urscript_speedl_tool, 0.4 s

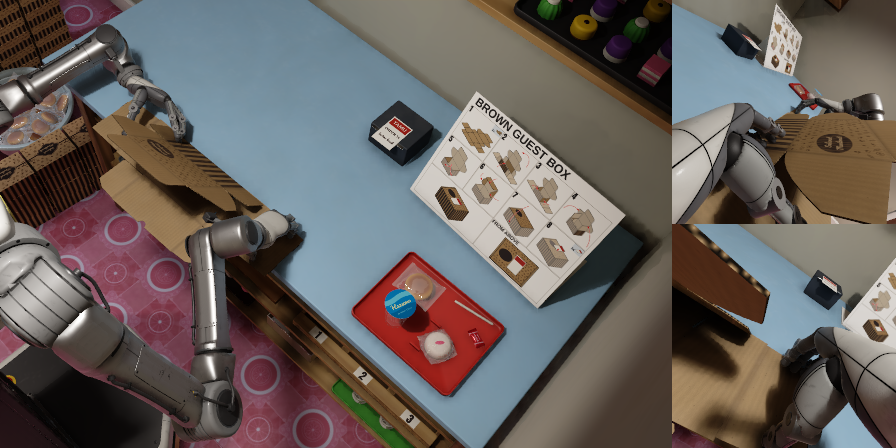R -47 1395 764, -3 100 6, 68 -2 74, 84, tips 10 0 134, 25 101 136, 7 101 135, -11 101 131. L -334 1332 1014, 0 28 -96, -99 -11 -3, 104, tips 9 10 133, 25 -112 135, 6 -113 135, -12 -113 132. Base. Camera 2213, 7 86 50, 100 -8 0

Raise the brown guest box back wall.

speedl(in_tool([0.000, 0.000, 0.000, 0.00, 0.00, 0.00]), a=5) # right
rq_move(84) # right
set_thumb([0.000, 0.000, 0.000]) # right
set_index([0.000, 0.000, 0.000]) # right
set_middle([0.000, 0.000, 0.000]) # right
set_ring([0.000, 0.000, 0.000]) # right
speedl(in_tool([-0.024, 0.022, 0.033, -0.22, -0.31, 0.19]), a=5) # left
rq_move(0) # left
set_thumb([0.000, 0.000, 0.000]) # left
set_index([0.000, 0.000, 0.000]) # left
set_middle([0.000, 0.000, 0.000]) # left
set_ring([0.000, 0.000, 0.000]) # left
set_base([0.000, 0.000, 0.000])
